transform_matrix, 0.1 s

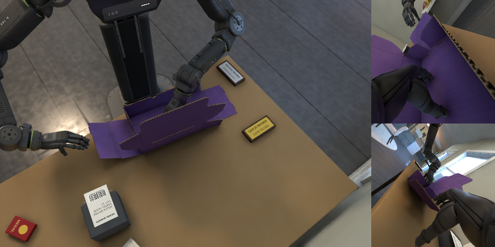R 450 -337 87, 29 38 -88, 3 91 41, 81, tips 13 -10 104, 17 89 104, 3 85 106, -11 82 104, -24 81 89. L 442 29 15, 20 6 -98, -35 94 -1, 69, tips 13 1 104, 17 -80 105, 3 -81 105, -11 -81 102, -23 -82 89. Base. Camera 970 -151 1038, -43 19 -88, 38 92 1
right matrix: -0.957 0.029 0.290 0.450 0.144 0.912 0.384 -0.337 -0.253 0.409 -0.877 0.087; gripper: 0.081; thumb: 0.013 -0.010 0.104; index: 0.017 0.089 0.104; middle: 0.003 0.085 0.106; ring: -0.011 0.082 0.104; little: -0.024 0.081 0.089
left matrix: -0.916 -0.346 0.204 0.442 -0.341 0.938 0.061 0.029 -0.213 -0.014 -0.977 0.015; gripper: 0.069; thumb: 0.013 0.001 0.104; index: 0.017 -0.080 0.105; middle: 0.003 -0.081 0.105; ring: -0.011 -0.081 0.102; little: -0.023 -0.082 0.089
base: 0.000 0.000 0.000

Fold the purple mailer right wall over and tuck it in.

right matrix: -0.957 0.030 0.288 0.450 0.145 0.912 0.384 -0.337 -0.251 0.409 -0.877 0.087; gripper: 0.080; thumb: 0.013 -0.009 0.104; index: 0.018 0.088 0.105; middle: 0.003 0.087 0.105; ring: -0.011 0.087 0.102; little: -0.024 0.084 0.087
left matrix: -0.916 -0.349 0.197 0.442 -0.341 0.937 0.073 0.031 -0.210 0.000 -0.978 0.005; gripper: 0.070; thumb: 0.016 0.000 0.105; index: 0.019 -0.080 0.106; middle: 0.004 -0.081 0.105
